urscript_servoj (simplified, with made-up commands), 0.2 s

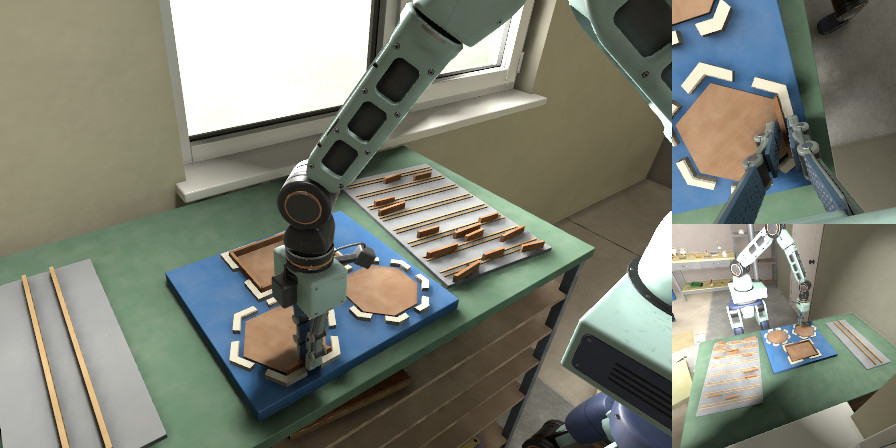R joints -47 45 -6 104 7 31 132, 386 329 55, 0 -1 -100, -100 9 0, 13. Torso joints 413. Base. Camera -1 645 620, 61 -57 -55, -66 -75 4
servoj([-0.8266, 0.7879, -0.0987, 1.8234, 0.1238, 0.5413, 2.3098])
rq_move(232)
set_torso([0.413])
set_base([0.000, 0.000, 0.0000])

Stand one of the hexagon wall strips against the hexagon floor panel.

servoj([-0.8281, 0.7890, -0.1000, 1.8217, 0.1229, 0.5432, 2.3111])
rq_move(224)
